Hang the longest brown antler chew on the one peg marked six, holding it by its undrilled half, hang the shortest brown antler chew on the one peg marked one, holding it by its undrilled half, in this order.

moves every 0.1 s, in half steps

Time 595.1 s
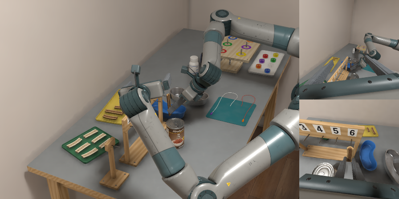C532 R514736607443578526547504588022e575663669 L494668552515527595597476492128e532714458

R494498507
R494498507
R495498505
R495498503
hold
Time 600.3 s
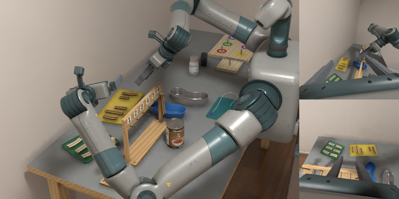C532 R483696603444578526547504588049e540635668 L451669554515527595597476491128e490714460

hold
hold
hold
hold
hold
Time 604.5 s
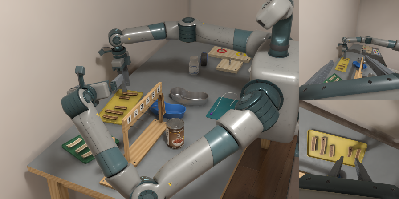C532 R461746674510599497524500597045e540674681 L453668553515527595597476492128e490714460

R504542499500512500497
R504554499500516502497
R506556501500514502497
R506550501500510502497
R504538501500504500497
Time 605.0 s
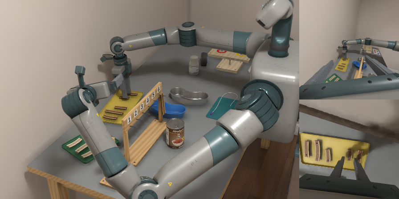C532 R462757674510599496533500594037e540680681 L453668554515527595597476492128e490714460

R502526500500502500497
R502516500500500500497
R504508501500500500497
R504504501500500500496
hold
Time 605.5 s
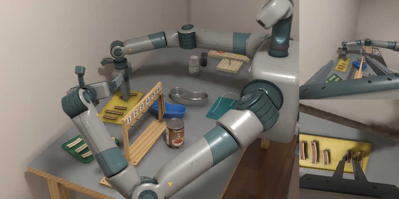C532 R462762674510599496534500594029e540683680 L453668553515527595597476492128e490714460

R502498500500500502497
hold
R504498501500500500497
hold
R504498499500500500497
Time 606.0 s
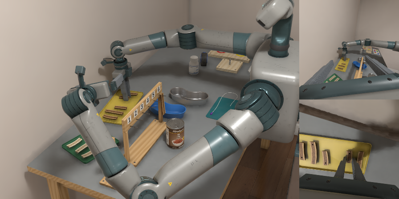C532 R462762675510599496534500594023e540683681 L453668553515527595597476492128e490714460

hold
R502498500500500500497
hold
R502498500500500500497
hold
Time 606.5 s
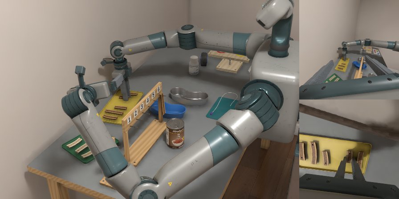C532 R461762674510599496534500594021e540683680 L453668553515527595597476492128e490714460

hold
hold
R504492501
R504480501
R504456501
R504432501
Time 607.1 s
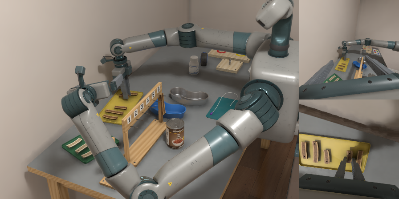C532 R462757674510599496534500594021e540681681 L453668553515527595597476492128e490714460

R504408501
R504392501
R504380501
R504376501
R504376501
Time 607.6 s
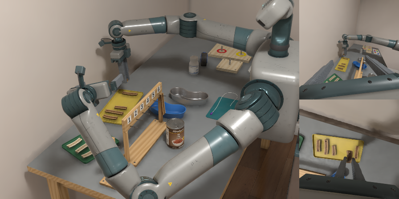C532 R462733674510599496534500594021e541669682 L453668553515527595597476492128e490714460

R504376501
R504378499
R504378499
R504382499
R504388501
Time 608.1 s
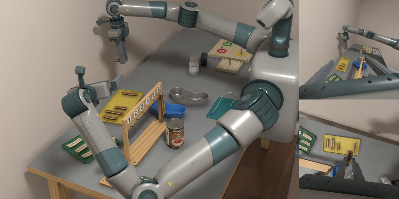C532 R462707674510599496534500594021e540655678 L453668553515527595597476492128e490714460

R504410501
R504436501
R504466501
R504484501
hold
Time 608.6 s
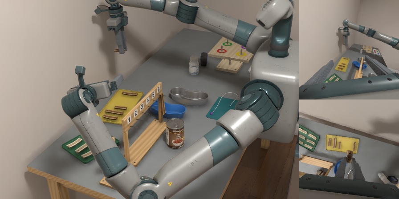C532 R461696674510599496534500594021e538648674 L453668553515527595597476492128e490714460

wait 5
R506500501
hold
hold
hold
hold
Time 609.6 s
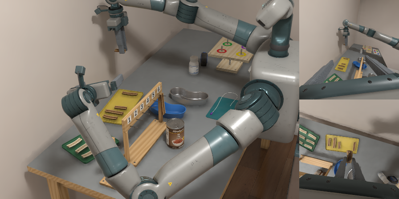C532 R462697675510599496534500594021e539648674 L453668553515527595597476492128e490714460

B493500503
B482501507
B469502511
R513490495502500502500 B458502516
B448502520
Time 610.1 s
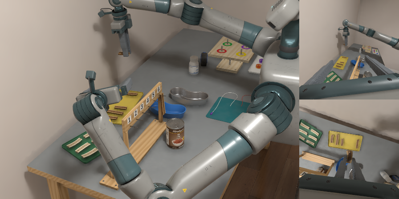C532 R468697664510599497531500595021e546648667 L463668543512527596597476495128e504714450

B442503522
B438503523
B437502524
B438502524
B443502522
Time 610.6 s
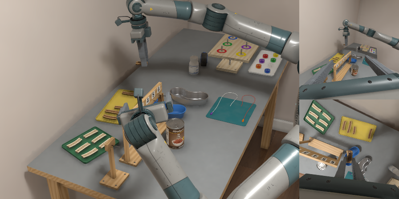C532 R490697637510599498522500598021e567648646 L496668516503527596597476503128e544714428

B451502519
B460502516
B471502512
B484501507
hold
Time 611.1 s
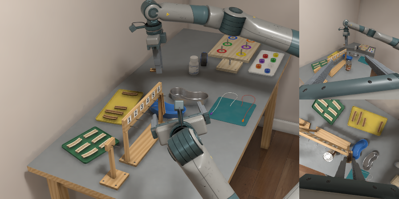C532 R504696622510599499517500599021e579648634 L516668501498527596597476508128e568714416

hold
R502500502
hold
hold
hold
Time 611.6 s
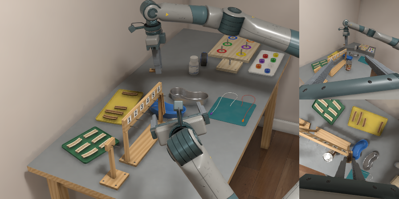C532 R503697622510599499517500599021e579648635 L515668501498527596597476508128e568714415

hold
hold
hold
hold
hold
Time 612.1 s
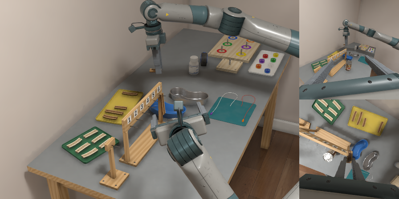C532 R503697622510599498517500599021e579648635 L515668501498527596597476508128e568714415

R503494495501502504500
R502492488504502509500
R501488474509504516500
R500488459512506523500
R498490442514508532500
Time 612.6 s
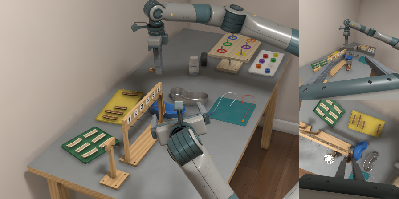C532 R503695618502600503519497598021e582647639 L515668501498527596597476508128e568714415

R496494430514508538500
R496500423514510540500
R494508421514510542500
R493514419514510542500
R493518419514508542500
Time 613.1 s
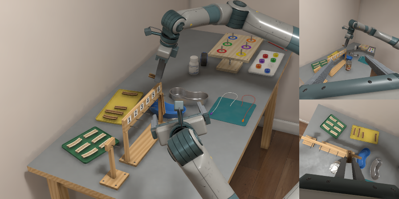C532 R501696601473595516528492596021e585644644 L515668501498527596597476508128e568714415

R493520419514508542500
R492522421514508542500
R492522421511508543500
R492524421511508543497
R490524422511506543500
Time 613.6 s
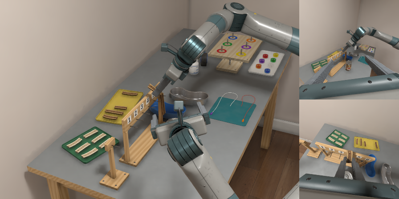C532 R498701584446580528537493593021e581645637 L515668501498527596597476508128e568714416

R490526422511506543500
R488528424511506543500
R488528424509506543500
R485528425509506545500
R485528427509504545500
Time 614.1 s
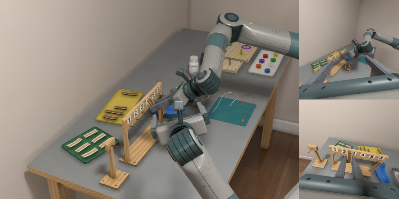C532 R495708567426556537544498590021e573650620 L515668501498527596597476508128e568714416

R482530429509504545500e471542398
R479530434509504545500e477530389
R477528444510502541500e484518390
R477522454509500537500e491514400
R480516469504500528500e495514427
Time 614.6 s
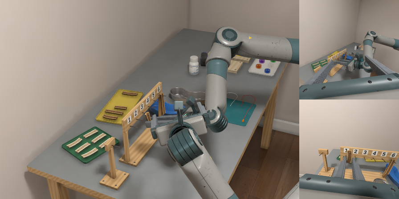C532 R490715553413527542545506589021e569656597 L515668501498527596597476508128e568714416

R486510481502500519500e496520452
R491506492
hold
hold
hold
hold
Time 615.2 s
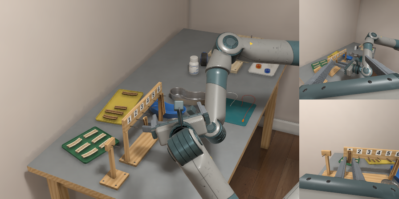C532 R487716550411520542544509589021e568658591 L515668501498527596597476508128e568714416

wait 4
R502504502
R499510504
R495522505
R492530507
R490538508
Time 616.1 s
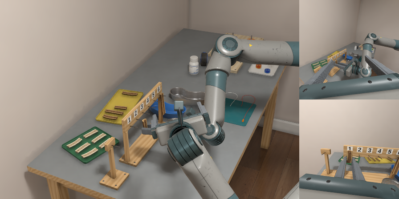C532 R486720551412520542545509589021e568661591 L515668501498527596597476508128e568714416

R488540508
R488534508500500498500
R490524508
R492514507
R492506507
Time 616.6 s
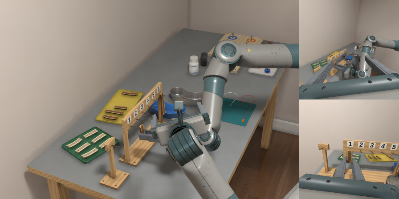C532 R484727552412521542545508589021e567666590 L515668501498527596597476508128e568714416

R495500505
R497498505
hold
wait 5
R502496502
hold
